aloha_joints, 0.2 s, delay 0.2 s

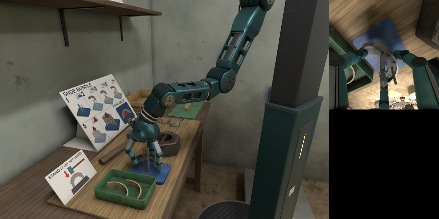R joints -86 24 70 -17 -61 -155, 141 487 73, 1 -6 -100, -43 -90 5, 66, tips 0 -46 153, 27 16 157, -40 23 153. Torso joints 781. Base. Camera -413 839 501, 74 -58 -35, -62 -79 -2
[-1.507, 0.427, 1.228, -0.291, -1.065, -2.709, 0.45, 0.000, -0.046, 0.153, 0.027, 0.016, 0.157, -0.040, 0.023, 0.153, 0.781, 0.000, 0.000, 0.000]

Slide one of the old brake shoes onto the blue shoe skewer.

[-1.509, 0.435, 1.114, -0.313, -0.960, -2.668, 0.35, 0.000, -0.042, 0.152, 0.013, 0.007, 0.152, -0.034, 0.020, 0.152, 0.781, 0.000, 0.000, 0.000]
